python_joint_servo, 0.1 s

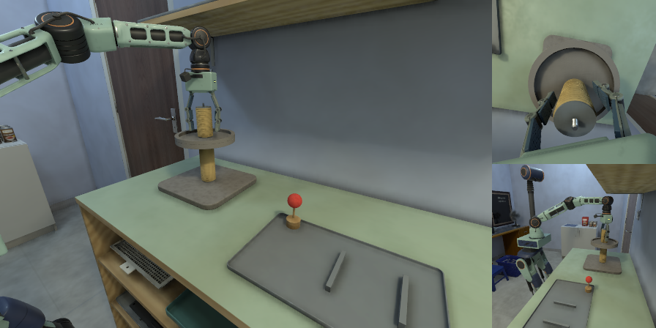R joints -23 60 -67 55 53 91 128, 659 -34 1079, -1 0 -100, -44 90 1, 87. Torso joints 394. Base. Camera 96 -641 1232, 75 56 -35, 59 -80 -1
arm.servo_j([-0.402, 1.051, -1.176, 0.964, 0.927, 1.588, 2.232])
arm.gripper.move(0.087)
torso.move(0.394)
base.move(0.000, 0.000, 0.000)

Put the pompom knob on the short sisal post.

arm.servo_j([-0.465, 0.993, -1.232, 1.114, 0.909, 1.565, 2.138])
